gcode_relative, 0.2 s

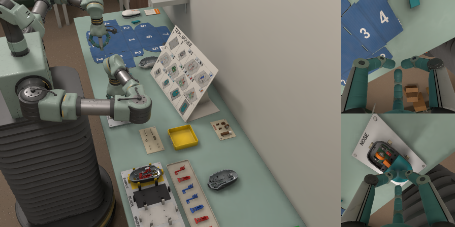R 365 -42 71, 0 0 -100, -98 -19 0, 25, tips 0 -12 147, 9 5 147, -33 19 151. L 373 374 131, 0 -1 -100, -8 -100 1, 14, tips 0 15 132, 13 -8 132, -13 -7 133. Base. Camera 185 -1222 1175, 25 67 -70, 94 -33 1

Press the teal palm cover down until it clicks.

T1 G91 G1 X0.5 Y0.2 Z-0.1 A0.0 B0.0 C0.0 S9.7
T1 M100 (middle) 9.5 -6.5 -1.9
T2 G91 G1 X0.0 Y0.0 Z0.0 A0.0 B0.0 C0.0 S14.5
